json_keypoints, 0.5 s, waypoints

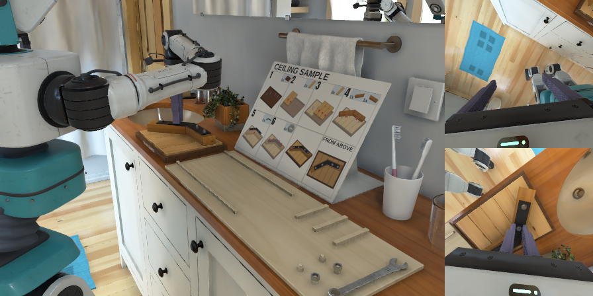R 546 -126 73, 0 0 -100, 97 24 0, 19. L 290 300 223, 0 0 -100, 0 -100 0, 128. Base. Camera -497 -796 439, 84 41 -36, 43 -90 -1
{"right": {"points": [546.3, -126.1, 193.1, 527.4, -130.5, 73.1, 564.9, -121.2, 73.1]}, "left": {"points": [289.9, 300.4, 342.9, 290.5, 225.9, 223.3, 289.9, 373.9, 222.6]}, "base": [0.0, 0.0, 0.000]}

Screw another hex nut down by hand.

{"right": {"points": [546.2, -126.0, 192.9, 541.1, -144.4, 72.8, 551.2, -107.2, 72.9]}, "left": {"points": [290.0, 300.4, 342.8, 290.5, 225.8, 223.1, 289.9, 373.8, 222.4]}}
